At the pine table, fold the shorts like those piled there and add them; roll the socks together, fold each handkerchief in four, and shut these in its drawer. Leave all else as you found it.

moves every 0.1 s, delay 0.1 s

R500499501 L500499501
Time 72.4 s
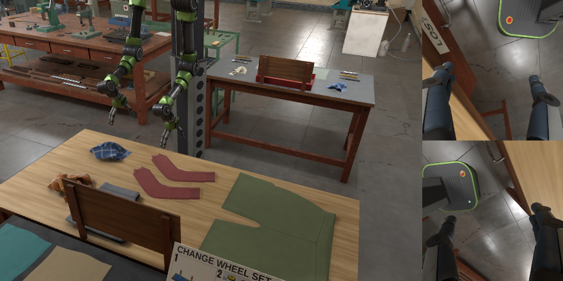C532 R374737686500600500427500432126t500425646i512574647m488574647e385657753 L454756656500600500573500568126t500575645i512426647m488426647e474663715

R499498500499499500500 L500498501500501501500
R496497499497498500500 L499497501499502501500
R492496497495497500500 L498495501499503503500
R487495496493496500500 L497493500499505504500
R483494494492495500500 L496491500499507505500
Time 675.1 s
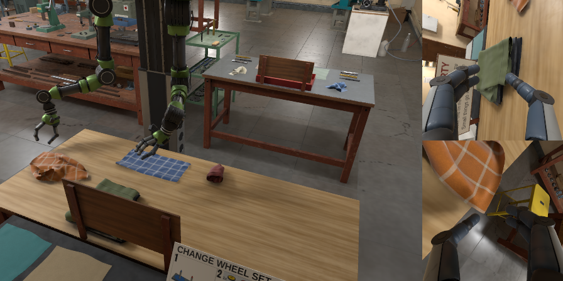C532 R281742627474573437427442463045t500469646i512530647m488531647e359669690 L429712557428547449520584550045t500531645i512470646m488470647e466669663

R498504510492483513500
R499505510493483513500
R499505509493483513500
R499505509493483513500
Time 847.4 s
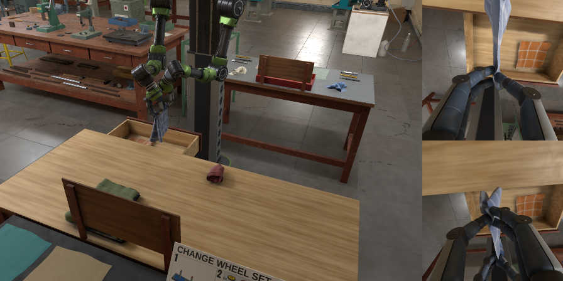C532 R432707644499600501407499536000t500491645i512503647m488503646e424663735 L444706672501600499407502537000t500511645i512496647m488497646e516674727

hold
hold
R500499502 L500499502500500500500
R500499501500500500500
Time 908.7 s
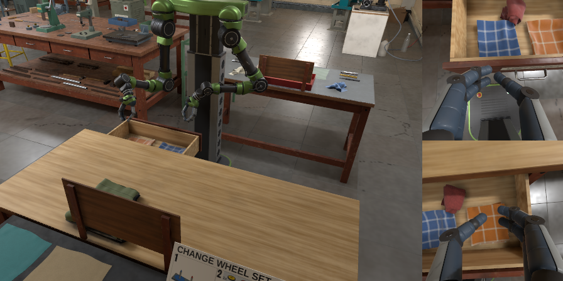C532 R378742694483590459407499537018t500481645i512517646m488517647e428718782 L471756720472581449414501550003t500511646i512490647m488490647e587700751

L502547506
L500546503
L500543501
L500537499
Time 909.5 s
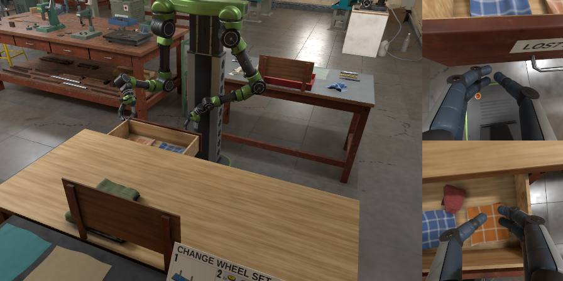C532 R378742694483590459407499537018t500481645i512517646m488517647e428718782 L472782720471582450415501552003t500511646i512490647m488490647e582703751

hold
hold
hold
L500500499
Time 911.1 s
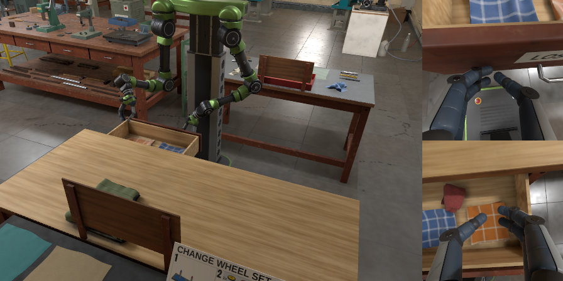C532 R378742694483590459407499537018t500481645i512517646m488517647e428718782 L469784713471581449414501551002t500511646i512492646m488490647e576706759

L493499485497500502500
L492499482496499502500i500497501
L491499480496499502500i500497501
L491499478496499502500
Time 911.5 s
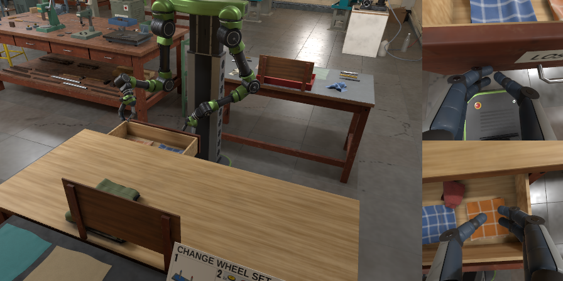C532 R378742694483590459407499537018t500481645i512517646m488517647e428718782 L467784708469579446414502551002t500511646i512492646m488490647e572707761

L491500478496499503500i500496502
L491499478496499503500
L491499478495499502500
L491499478495500502500i500495502
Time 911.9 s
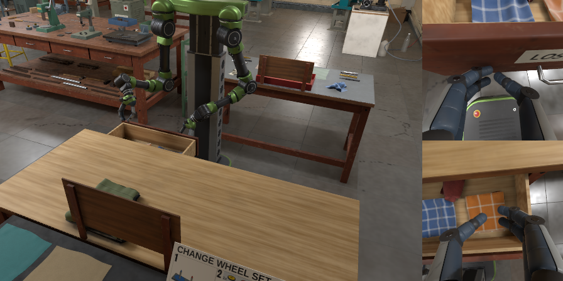C532 R378742694483590459407499537018t500481645i512517646m488517647e428718782 L464784701468575443413501550002t500511646i512492646m488490647e567709763

L491499477495500502500
L491500477496499502500
L491499478496499502500i500494502
L492499478496499503500
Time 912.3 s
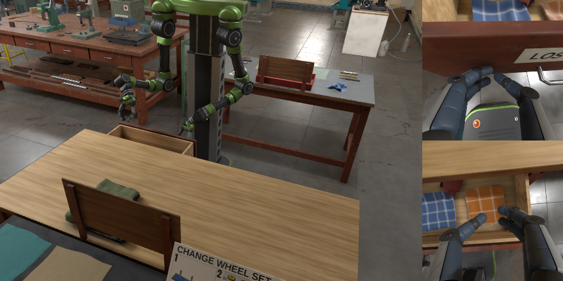C532 R378742694483590459407499537018t500481645i512517646m488517647e428718782 L461784694467572439413502550003t500511646i512492646m488490647e561711763

L492499478496499503500
L492499477496499502500i500494502
L492500477496499502500
L491499477495499502500i500493503
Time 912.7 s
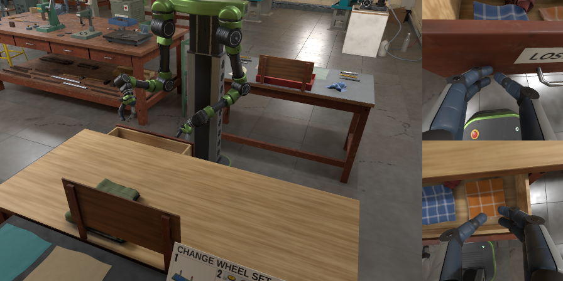C532 R378742694483590459407499537018t500481645i512517646m488517647e428718782 L459785687465568436413501549002t500511646i512492646m488490647e556713762

L492500477495499502500
L492499478496499502500
L492499478496499502500i500493503
L492499477496499502500i500492503
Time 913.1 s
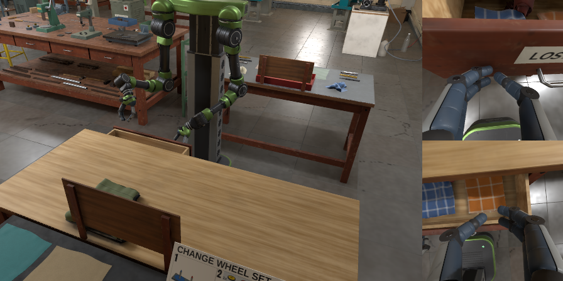C532 R378742694483590459407499537018t500481645i512517646m488517647e428718782 L456785680464564432412502548003t500511646i512492646m488490647e551715760

L492500477496499502500
L492500477496499503500
L492500477496499503500i500492503
L492500477496499502500
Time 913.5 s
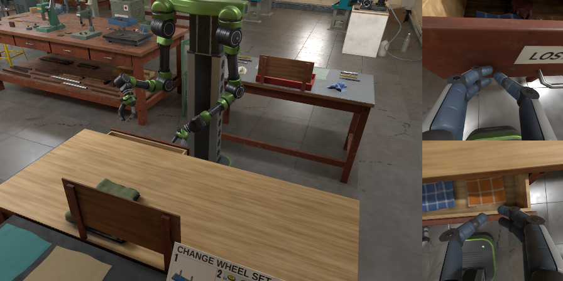C532 R378742694483590459407499537018t500481645i512517646m488517647e428718782 L453785672463560429412501547003t500511646i512491646m488490647e546716757

L492499477496499502500i500491503
L492499478496499502500
L492499478496499502500
L492500477496499502500
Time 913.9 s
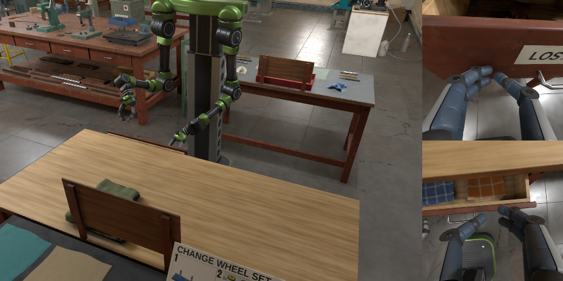C532 R378742694483590459407499537018t500481645i512517646m488517647e428718782 L450785665462556427411501547003t500511646i512491646m488490647e541717753

L492500477496499502500
L492500477496499502500
L492499477496499502500
L493499477496499502500
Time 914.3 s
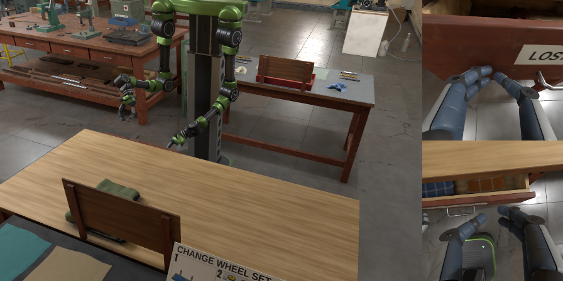C532 R378742694483590459407499537018t500481645i512517646m488517647e428718782 L447785658461552424411501546003t500511646i512491646m488490647e536718748

L492499477496499502500
L493499478496499502500
L493499479496499502500
L494499481
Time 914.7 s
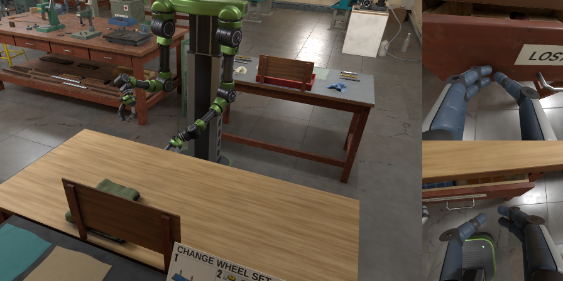C532 R378742694483590459407499537018t500481645i512517646m488517647e428718782 L444785651461547421411501545003t500511646i512490647m488490647e532718743

L494499482
L494499484
L495499486
L496499487
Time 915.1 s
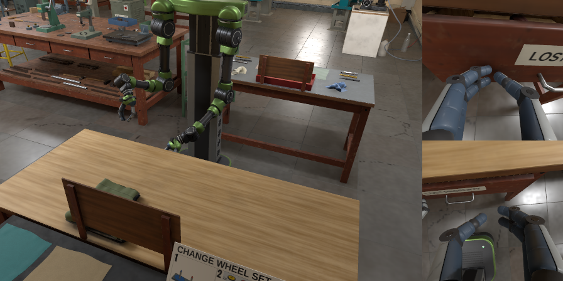C532 R378742694483590459407499537018t500481645i512517646m488517647e428718782 L442785645461546420410501545004t500511646i512490647m488490647e528718739

L496499489
L497499490
L497499491i500493503
L498499493
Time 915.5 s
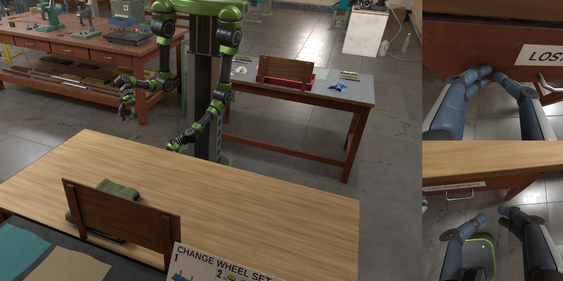C532 R378742694483590459407499537018t500481645i512517646m488517647e428718782 L441785642461546420410501545004t500511646i512490647m488490647e526718737

L498499494
L499499495
L499499496
Li500494503
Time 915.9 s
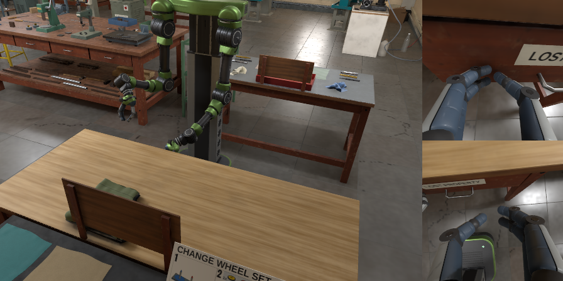C532 R378742694483590459407499537018t500481645i512517646m488517647e428718782 L440785640461546420410501545004t500511646i512490647m488490647e525718735

Li500494503
L500499498i500494502
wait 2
L499499498i500494502
L499499497
L499499496i500494502
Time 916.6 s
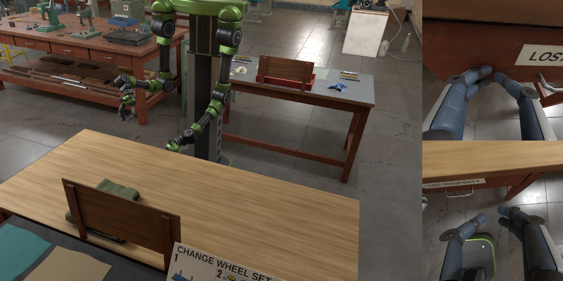C532 R378742694483590459407499537018t500481645i512517646m488517647e428718782 L440785640461546420410501544003t500511646i512490647m488490647e525718735

L498499495
L498499495
L498499495
L499499495
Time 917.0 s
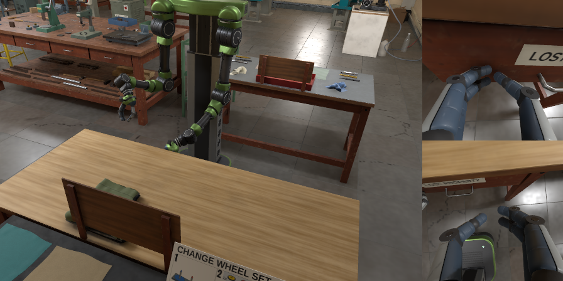C532 R378742694483590459407499537018t500481645i512517646m488517647e428718782 L440785639461546420410501544003t500511646i512490647m488490647e524717734

L499499495i500495502
L498499495
hold
hold
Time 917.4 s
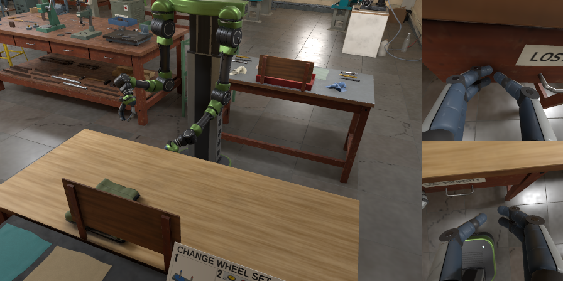C532 R378742694483590459407499537018t500481645i512517646m488517647e428718782 L440785638461546420410501544003t500511646i512491646m488490647e524717734

L499499499i500493503
L501498503
L503499509
L505499515i500494503
L508499522i500500501
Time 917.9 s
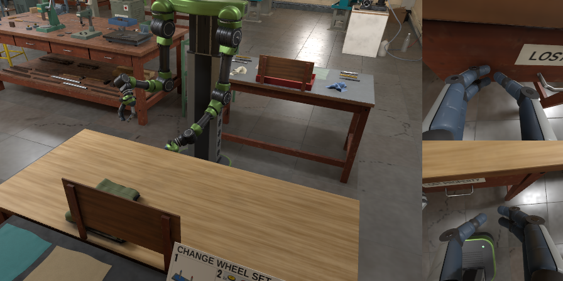C532 R378742694483590459407499537018t500481645i512517646m488517647e428718782 L440785640461546420410501544006t500511646i512485648m488490647e526718736

L509499525i500504499
L507499519i500505498
Li500504498
hold
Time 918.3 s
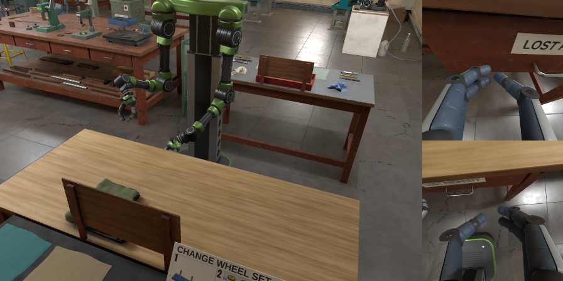C532 R378742694483590459407499537018t500481645i512517646m488517647e428718782 L443785647461546420410501544004t500511646i512489647m488490647e530718741

hold
hold
hold
R501499502t500491500i500509500m500509500 L502499502t500508500i500493500m500492500
Rt500483500i500517500m500517500 L503499504t500516500i500484500m500484500
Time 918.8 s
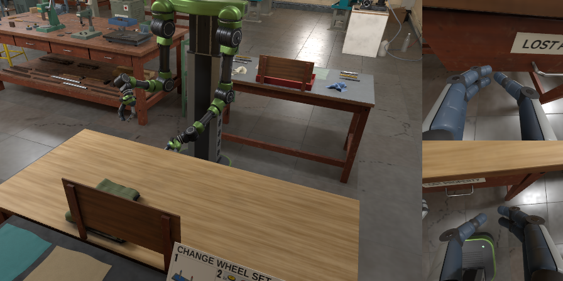C532 R378742694483590459407499537019t500481645i512517646m488517647e428718782 L443785647461546420410501544004t500511646i512490647m488490647e530718741

R501499503t500476500i500525500m500525500 L504498506t500523500i500477500m500477500
R501498504t500474500i500527500m500527500 L504497508501500500500t500526500i500473500m500473500
R501498506t500474500i500527500m500527500 L505495511t500528500i500472500m500472500
R501498507 L507495513502500499500t500527499i500473499m500473499
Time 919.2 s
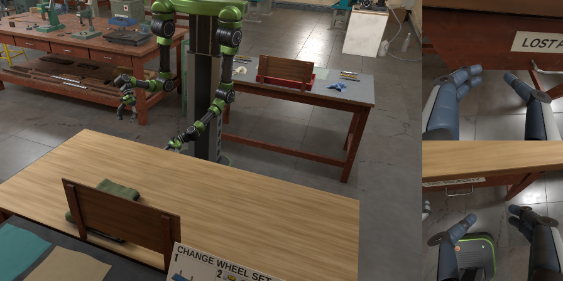C532 R378742695483590459407499537072t500454646i512544647m488544647e428718783 L444785649461546420410501544055t500537646i512465647m488465647e532718744

R501498507 L508494516502500499500t500518499i500481499
R501498508 L509493517502500499500
R501497508 L510492518503500499500i500496500
R501497509 L510491518503500499500
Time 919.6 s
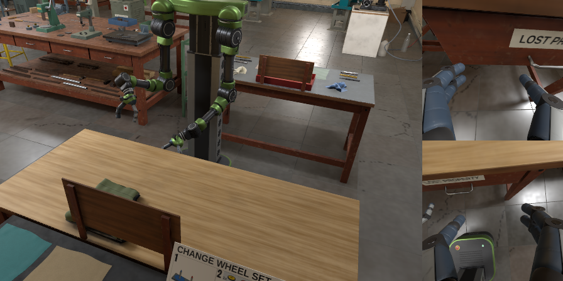C532 R378741697483590459407499537100t500441646i512558647m488558647e430718784 L447783654462549422410501544098t500558646i512443646m488443646e537718749

R501497509 L510490518503500499500
R501497509 L510490518502500498500
R502497508 L510489517502500498500
R502497508 L510489516503500499500
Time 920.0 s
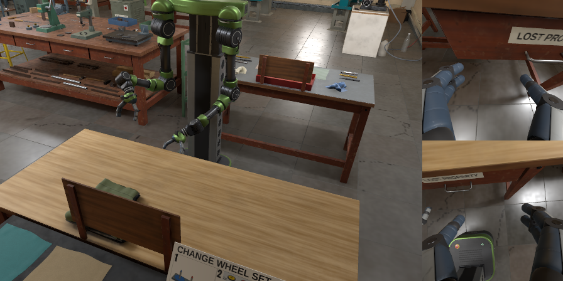C532 R378741700483590459407499537100t500441646i512558647m488558647e431718785 L450780660463552423411501545099t500559645i512442647m488442646e542717754

R502497508 L510488516504500499500
R501497509 L510487516504500498500
R501497509 L510487516504500498500
R501497509 L510487515503500498500
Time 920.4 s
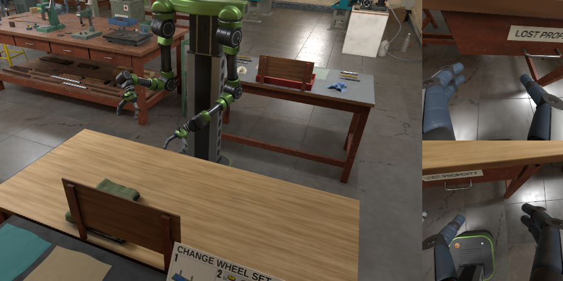C532 R379740703483590459407499537100t500441646i512558647m488558647e432718787 L453776666464556426411501545099t500559645i512442647m488442646e547716759

R501497509 L509486515503500498500
R501497509 L509485514504500498500
R501498509 L509484514504500498500
R501498509 L510484513504500498500
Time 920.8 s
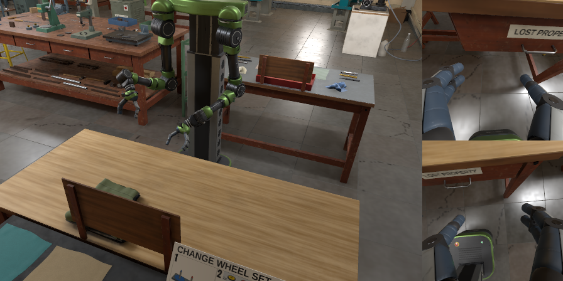C532 R379739706483590459407499537100t500441646i512558647m488558647e434718788 L457771671465561429411501545099t500559645i512442647m488442646e551714763

R501497509 L509484513504500498500
R501497508 L509484513504500498500
R501497508 L508483512503500498500
R501498508 L508483511503500498500
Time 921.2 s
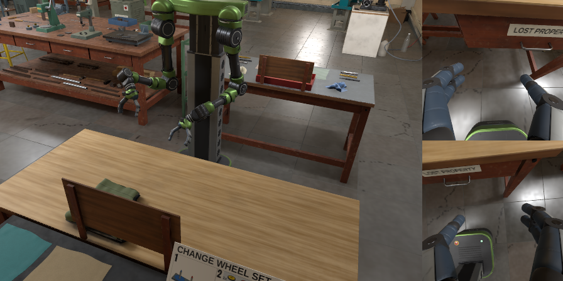C532 R379738708483590459407499537100t500441646i512558647m488558647e435718789 L460766675467565432411501545099t500559645i512442647m488442646e554713766

R501498508 L508484510503500499500
R501498507 L507486509503499499500
R501498506 L506488507503500499500
R501498505 L505489506502500499500
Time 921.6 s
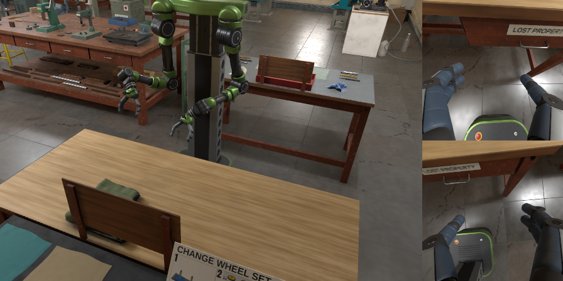C532 R379738711483590459407499537100t500441646i512558647m488558647e436718789 L463760678468568434410501545099t500559645i512442647m488442646e557711769

R501498504 L504492504
L503494503501500499500
R500499502
hold
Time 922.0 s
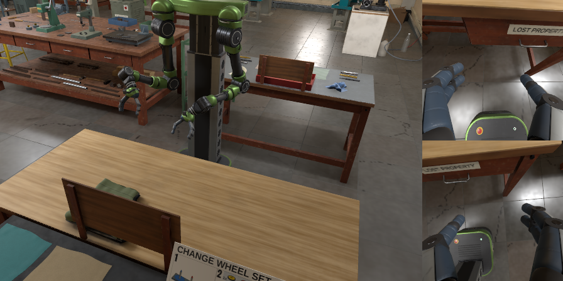C532 R380737712483590459407499537100t500441646i512558647m488558647e437718790 L464758680469570435411501545099t500559645i512442647m488442646e557711769

L500499501
hold
hold
hold
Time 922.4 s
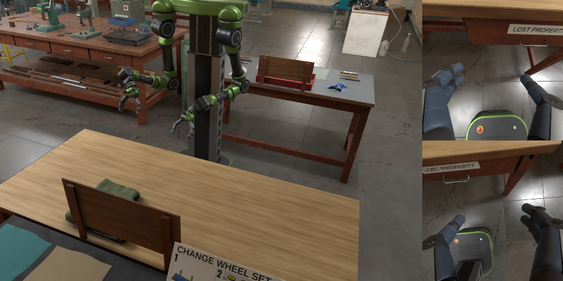C532 R379737712483590459407499537100t500441646i512558647m488558647e437718790 L464758680469570436411501545099t500559645i512442647m488442646e557711769

hold
hold
hold
hold
